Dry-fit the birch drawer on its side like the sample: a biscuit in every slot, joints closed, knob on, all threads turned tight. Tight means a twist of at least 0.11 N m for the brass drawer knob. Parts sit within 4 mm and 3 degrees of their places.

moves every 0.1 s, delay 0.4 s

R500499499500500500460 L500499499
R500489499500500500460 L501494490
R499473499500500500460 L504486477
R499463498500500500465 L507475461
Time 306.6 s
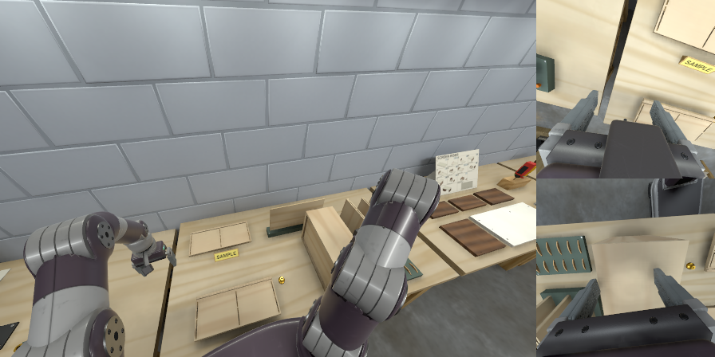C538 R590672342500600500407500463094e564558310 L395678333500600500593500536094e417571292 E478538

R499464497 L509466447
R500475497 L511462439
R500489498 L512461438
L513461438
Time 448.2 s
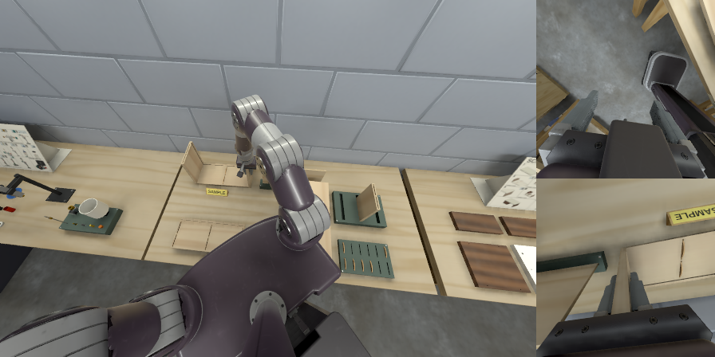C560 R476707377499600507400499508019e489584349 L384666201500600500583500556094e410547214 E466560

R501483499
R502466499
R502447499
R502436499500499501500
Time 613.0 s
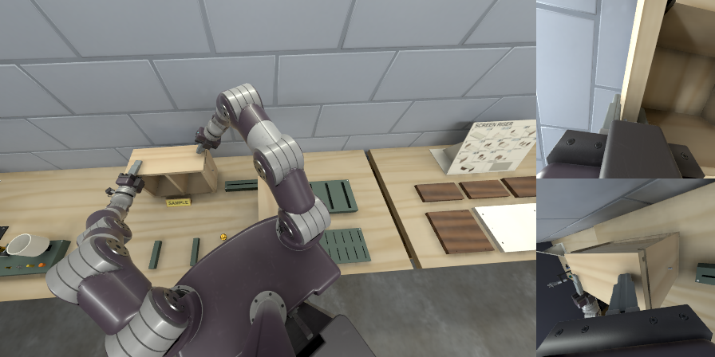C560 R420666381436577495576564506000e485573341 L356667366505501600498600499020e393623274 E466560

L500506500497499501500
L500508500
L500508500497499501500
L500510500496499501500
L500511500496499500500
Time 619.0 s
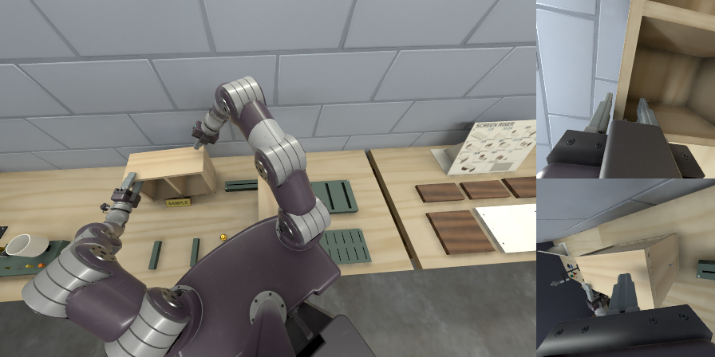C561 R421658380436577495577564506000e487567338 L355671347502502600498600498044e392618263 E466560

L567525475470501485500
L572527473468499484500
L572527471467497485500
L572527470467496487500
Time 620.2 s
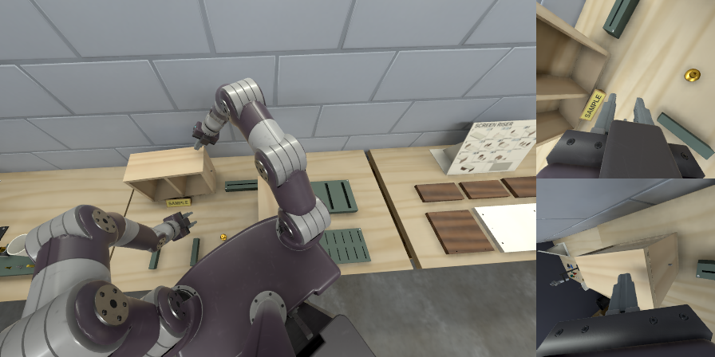C560 R420659380436577495577564506000e487568339 L420696308513585550543541420034e420579267 E466560

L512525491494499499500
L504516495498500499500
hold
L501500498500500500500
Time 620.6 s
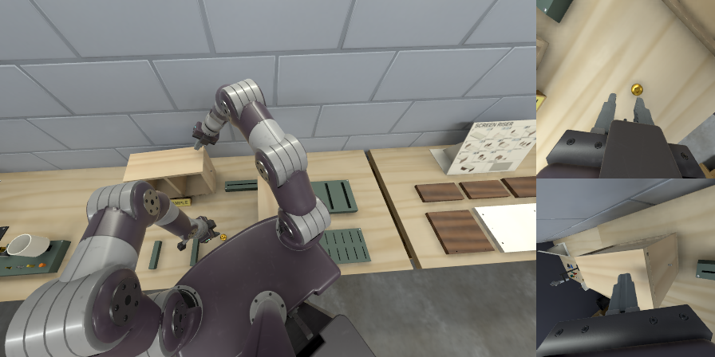C561 R420659380436577495577564506000e486569338 L443705297514598516556506417034e436580280 E466560

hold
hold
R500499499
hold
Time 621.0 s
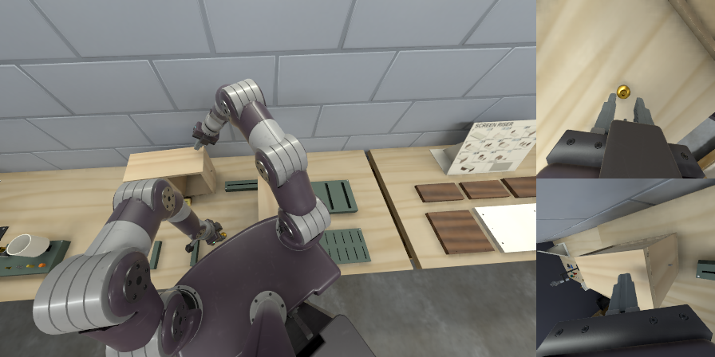C561 R421659380436577495577564506000e487569338 L446712295515598511557501418034e438587284 E466560

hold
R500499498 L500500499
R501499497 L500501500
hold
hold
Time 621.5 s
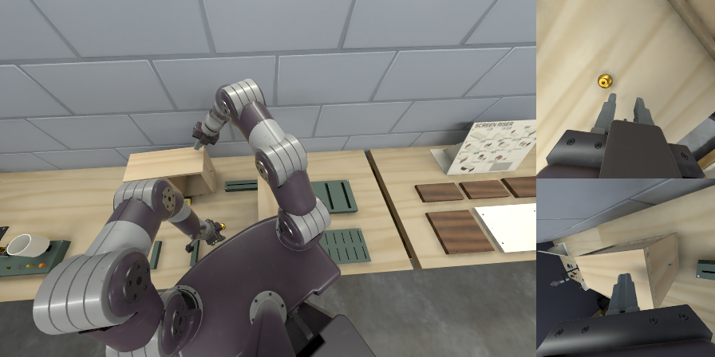C561 R420659380436577495577564506000e487569338 L446712295514598511557501418034e438587284 E466560

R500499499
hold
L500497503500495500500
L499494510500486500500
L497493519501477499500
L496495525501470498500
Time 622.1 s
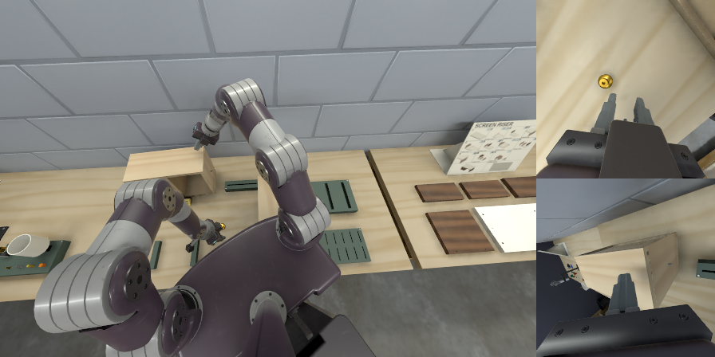C561 R420659380436577495577564506000e487568338 L446712295514598511557501418034e438587284 E466560

L496498525501471498500
L498501520501478499500
L499507511501487500500
L500516504501495500500
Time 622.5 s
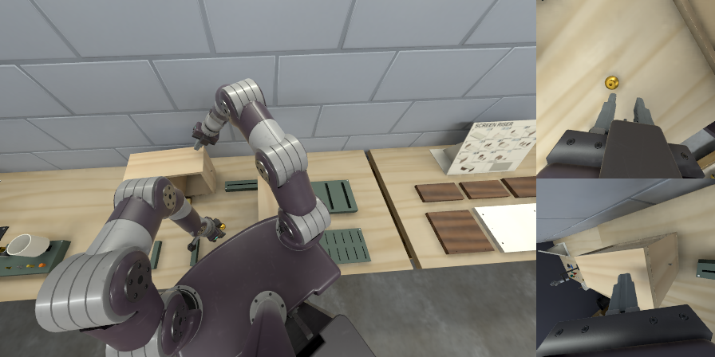C561 R420659380436577495577564506000e486568338 L445711299513598514571501429034e439586286 E466560

L500522500
L500523498500500500500
L500516498500500500466
L500507499
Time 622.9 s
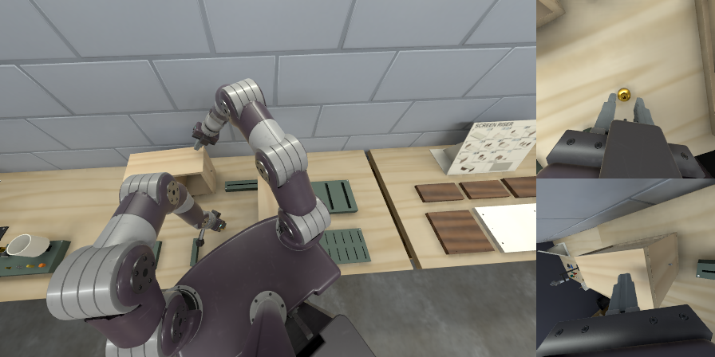C561 R420659380436577495577564506000e487568338 L444712308509598518590500456034e440589288 E466560

hold
hold
L500494499
L500484499
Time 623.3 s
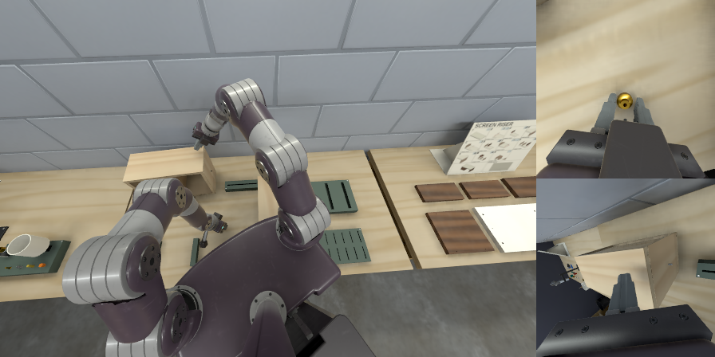C561 R420659380436577495577564506000e487568338 L444720308509598518590499457022e440596290 E466560

L500476500
L500475499
L500482499
hold
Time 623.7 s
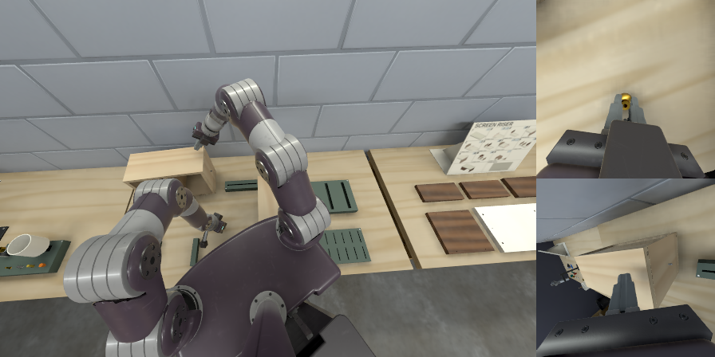C561 R420659380436577495577564506000e486568338 L444720308509598518590499457015e440595290 E466560

L500498500
hold
hold
R512498491497496506540 L501494507504494493500
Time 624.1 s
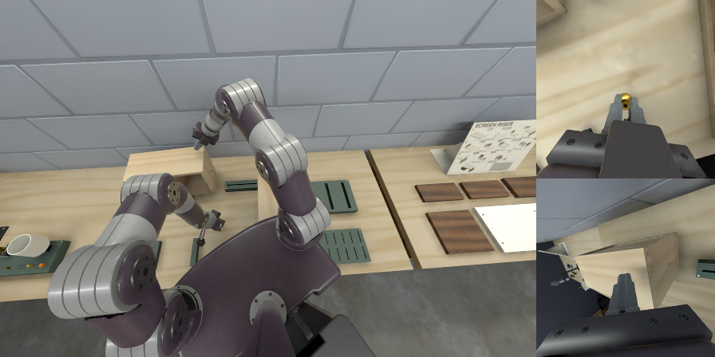C561 R420659380436577495577564506000e486568338 L444711308509598518590500457015e440587288 E466560

R524498483495492513540 L502488516508488486500
R535503477493488520529 L502482525511482477500
R540509473491486525500 L502477531512479470500
R542519472490485529500 L502474535512478465500
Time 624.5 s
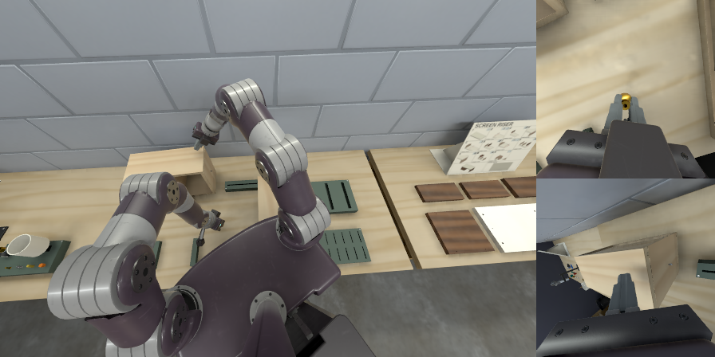C561 R420659380436577495577564506000e487568338 L444711308509598518590500457015e440586288 E466560

R542528473490485532500 L501472536510479462500
R541531474490485531500e527575533 L500471535508481460500
R539530475491487529500 L500470534506483458500
R531523480493490523500 L499469533505486457500
